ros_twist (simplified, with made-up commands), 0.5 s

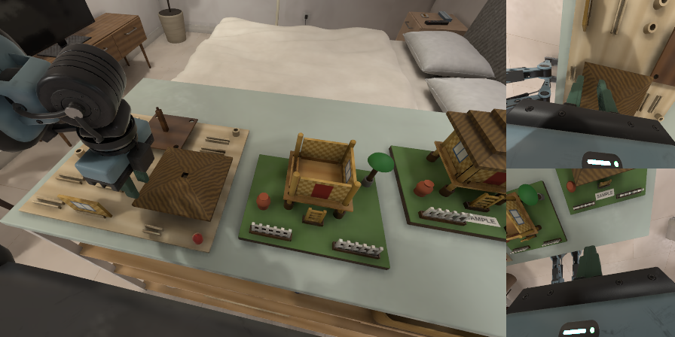R 421 -351 279, 0 -1 -100, -1 -100 1, 0. L 386 278 117, 1 15 -99, 100 -1 0, 26. Base. Head 11 51. Camera 197 15 460, 61 13 -78, 20 -98 0

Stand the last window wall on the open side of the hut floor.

right_twist: {linear: {x: 0.000, y: 0.000, z: 0.000}, angular: {x: 0.00, y: 0.00, z: 0.00}}
right_gripper: {position: 0.000}
left_twist: {linear: {x: -0.044, y: 0.212, z: -0.042}, angular: {x: 0.00, y: 0.00, z: 0.00}}
left_gripper: {position: 0.026}
cmd_vel: {linear: {x: 0.000, y: 0.000}, angular: {z: 0.000}}
head: {pan: 0.00, tilt: 0.00}
